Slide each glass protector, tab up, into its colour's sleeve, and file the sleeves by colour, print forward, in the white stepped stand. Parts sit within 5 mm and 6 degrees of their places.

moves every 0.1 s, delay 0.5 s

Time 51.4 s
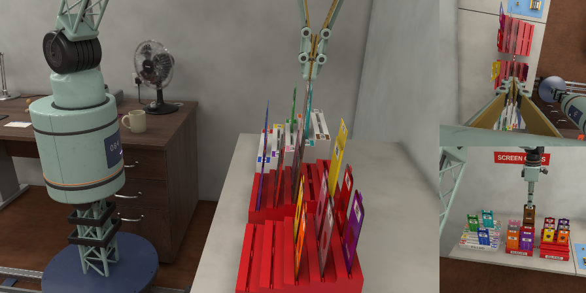C524 R549540437496600501402496517000e460420500

R501543500500500501500
R502541500
R502533500
R502525500499500499509
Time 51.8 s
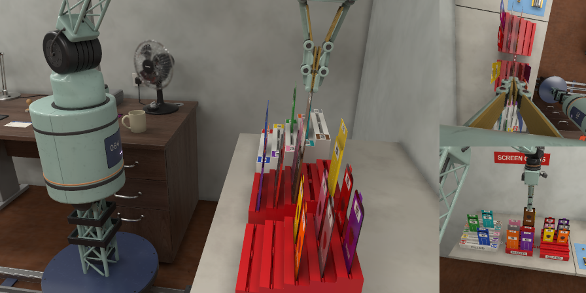C524 R550548437495600501402495517000e463423498

R503515500
hold
R503502500500500499500
hold
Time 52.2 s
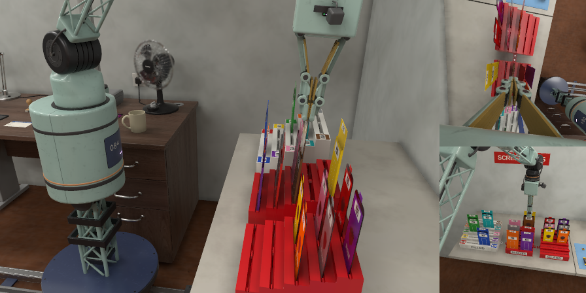C524 R550566437494600501402494516000e468428495

R502500500
hold
hold
hold
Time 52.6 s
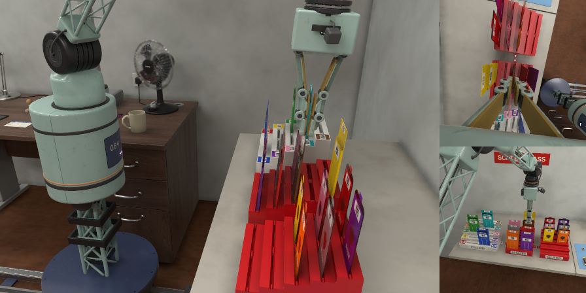C524 R550570437494600501402494516006e470430494

R501510500
R501520500
R501525500
R501518500500500499494
R499510500
R498504500
hold
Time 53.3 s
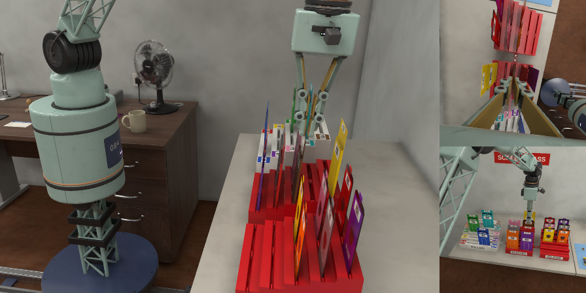C524 R550574437494600501402494516006e471431493

R501501500
hold
hold
hold
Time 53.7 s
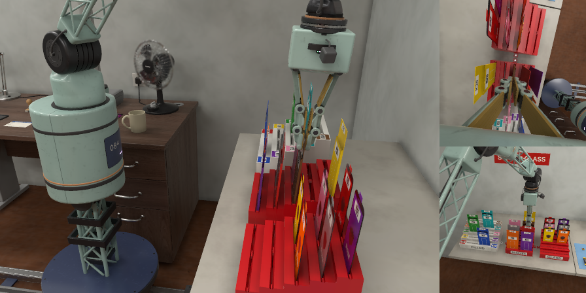C524 R549579437495600501401494516001e471432493

hold
R502491500
R502480500
R503461500
R503449500
R503443499
R503443499
R504443499500500500500
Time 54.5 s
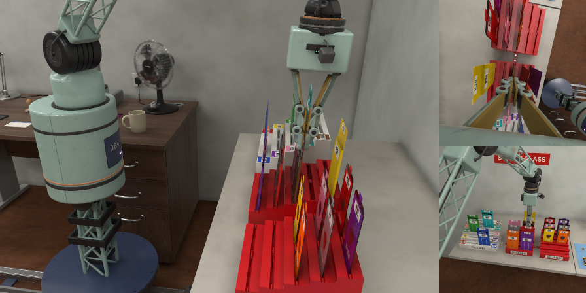C524 R549576437494600501401494516001e470431493

R504443500
R504442501500500499500
R505444504
R508448514
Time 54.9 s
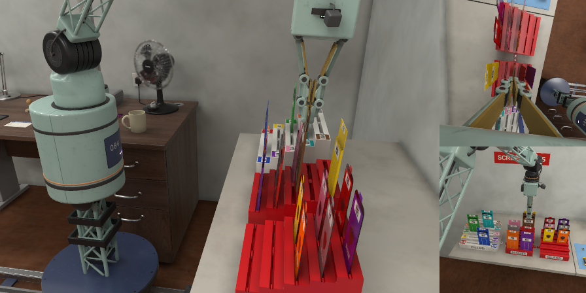C524 R550554437495600501401495516001e464424498

R512454526500500500500
R516465539500500499500
R519475547
R520487551
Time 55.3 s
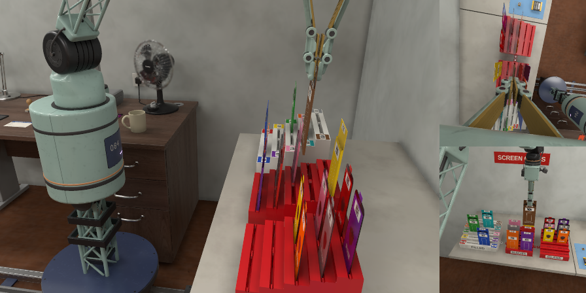C524 R552533437497600500401497516001e460419501

R521494553501500499500
R519499554
R518502554
R520508553501500499500
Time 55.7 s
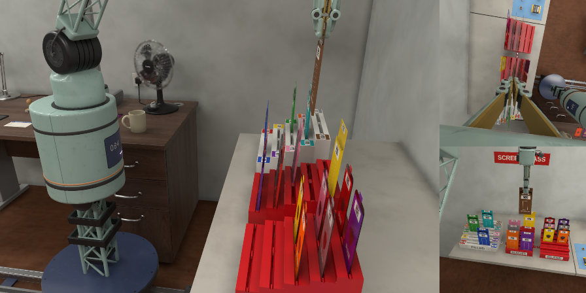C524 R558515451498600500401498516001e458415510

R520512553501500498500
R519516551
R518521550
R517529545
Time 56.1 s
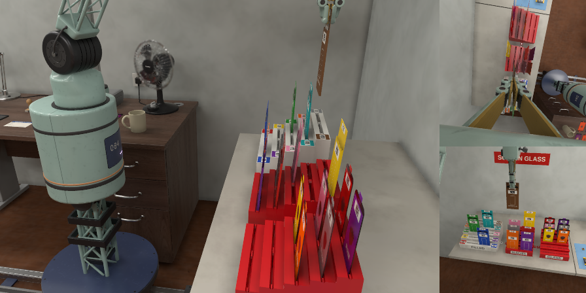C524 R566514473499600499401499517001e460412521

R515536540
R511544531
R509549523
R505549514
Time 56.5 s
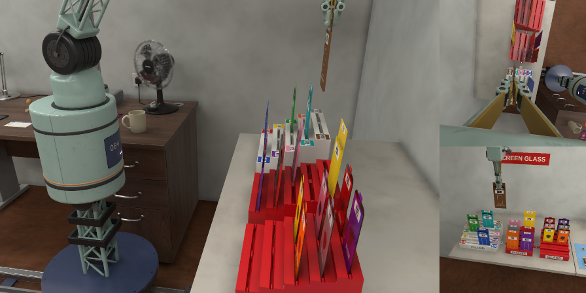C524 R574520495500600499401500517001e463412530

R503544506
R501533501
R500521499
R499511500
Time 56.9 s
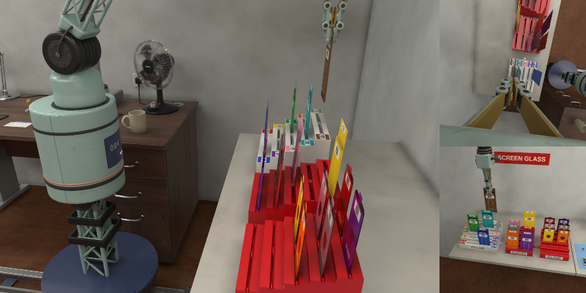C524 R579537509500600499401500517001e470416535

hold
hold
hold
hold
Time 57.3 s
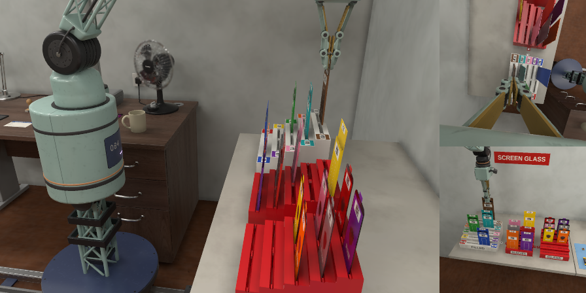C524 R580551511500600500401500517001e475419535

R500507499
R501515499
R501523499
R500524500
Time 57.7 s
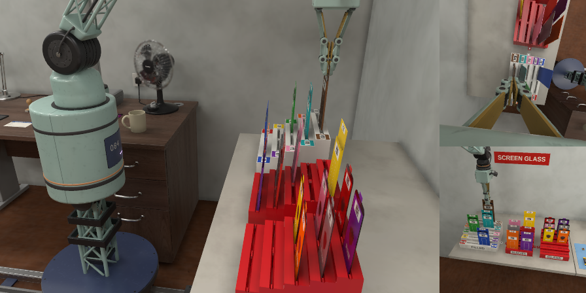C524 R580553511501600500401501517001e474419535

R500518500
R500511500500500499510
R500504501500500499509
hold
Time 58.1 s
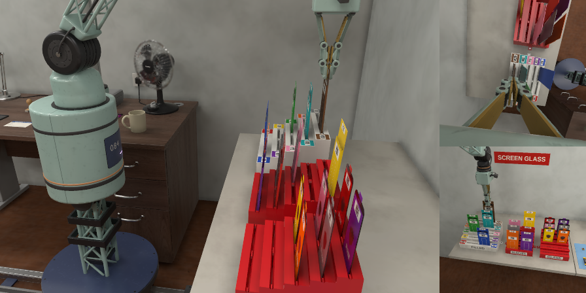C524 R580560510500600500401500517001e477421534

hold
hold
hold
R500491500
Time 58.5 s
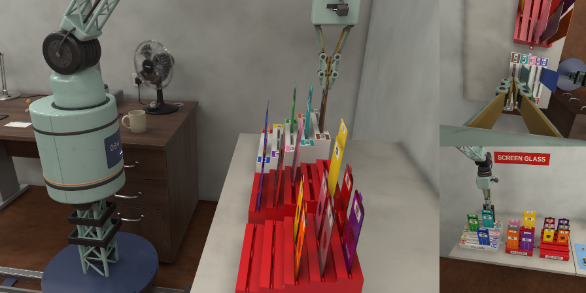C524 R580564510501600500401501517010e478422534

R500480499
R499465499
R499458498500500500508
R496461491
R493472481500500501500
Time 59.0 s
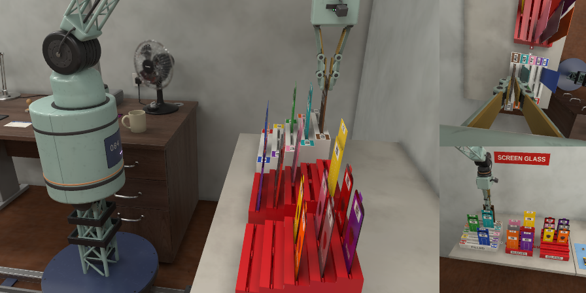C524 R580562510501600500401501517010e478422534

R489488466
R485497456
R482505449500500502500
R482509447
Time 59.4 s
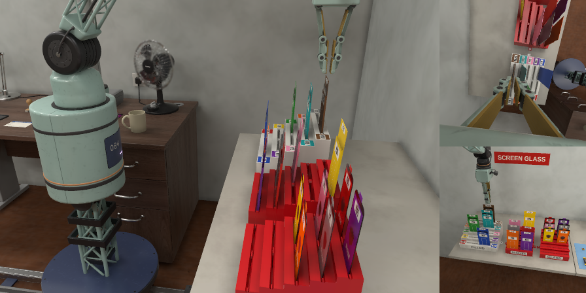C524 R579547509502600500401502517011e472417534

R483511448
R482510447499500501500
R482510448499500501500
R482511448499500502500
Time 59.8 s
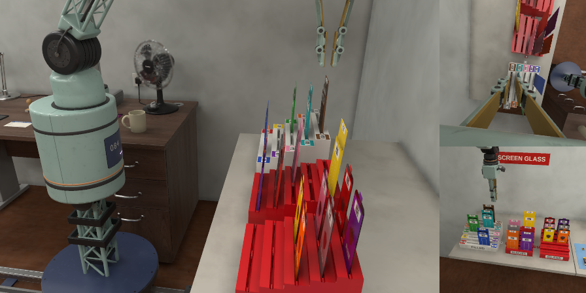C524 R574544492501600500401501517018e469417527

R482511447
R483510447
R482510448499500501500
R482510448
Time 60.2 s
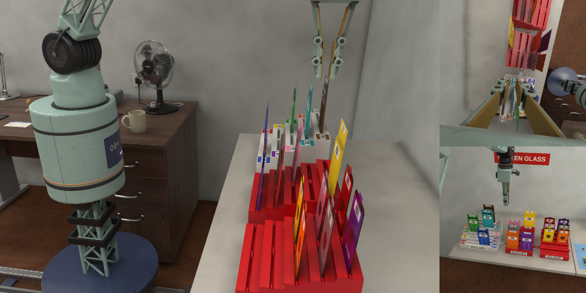C524 R566549471499600501401499516018e468419515

R483510448499500501500
R482510448
R483511448498500501500
R482510448498500501500
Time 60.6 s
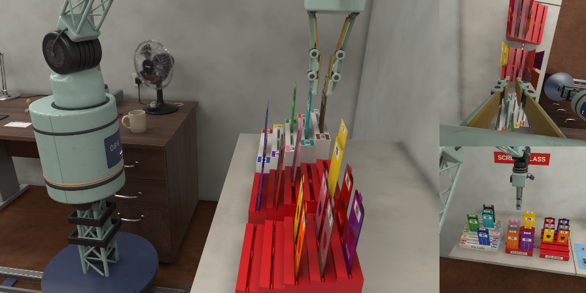C524 R558554446498600502401497516018e467423503

R483513449
R483518450
R485526456
R487534463
